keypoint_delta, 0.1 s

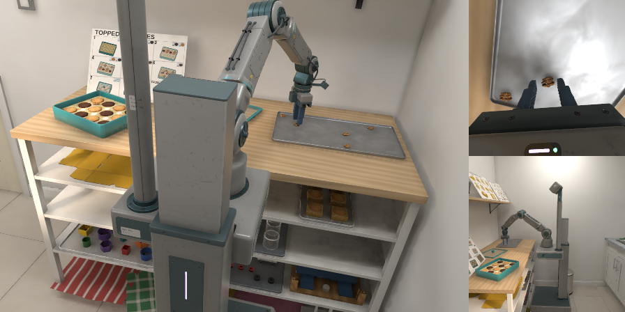R 291 598 1351, 0 100 0, 21 0 -98, 37. Base. Camera 630, 3 50 86, 100 -6 0

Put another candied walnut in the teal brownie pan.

R500501499500500501499500500 B500500500
